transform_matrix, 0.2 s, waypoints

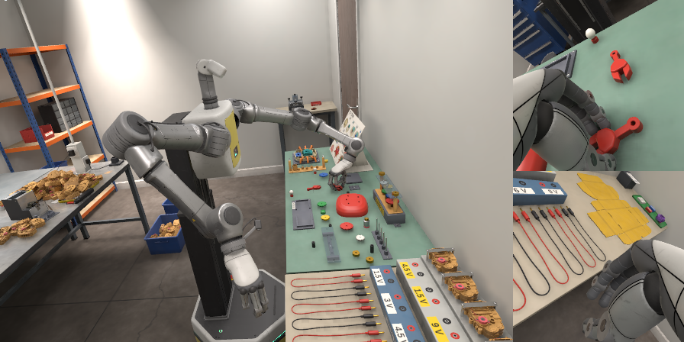R 250 -739 169, 0 0 -100, 43 -90 0, 22, tips 15 31 134, 26 70 136, 7 70 135, -11 43 71. L 587 187 17, 0 0 -100, 92 38 0, 29, tips 14 -24 134, 26 -68 136, 7 -71 135, -11 -43 71. Base. Camera 394 -1376 807, -13 91 -38, 99 8 -15
right matrix: 0.904 0.427 -0.001 0.250 0.427 -0.904 0.001 -0.739 -0.001 -0.001 -1.000 0.169; gripper: 0.022; thumb: 0.015 0.031 0.134; index: 0.026 0.070 0.136; middle: 0.007 0.070 0.135; ring: -0.011 0.043 0.071
left matrix: -0.382 0.924 0.001 0.587 0.924 0.382 0.001 0.187 0.001 0.001 -1.000 0.017; gripper: 0.029; thumb: 0.014 -0.024 0.134; index: 0.026 -0.068 0.136; middle: 0.007 -0.071 0.135; ring: -0.011 -0.043 0.071
base: 0.000 0.000 0.000

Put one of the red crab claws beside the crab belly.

right matrix: 0.904 0.427 -0.002 0.250 0.427 -0.904 0.000 -0.739 -0.001 -0.001 -1.000 0.169; gripper: 0.023; thumb: 0.015 0.032 0.134; ring: -0.011 0.044 0.071
left matrix: -0.382 0.924 0.001 0.587 0.924 0.382 0.001 0.188 0.001 0.001 -1.000 0.018; gripper: 0.012; thumb: 0.015 -0.036 0.132; index: 0.025 -0.065 0.135; middle: 0.007 -0.067 0.134; ring: -0.011 -0.043 0.069
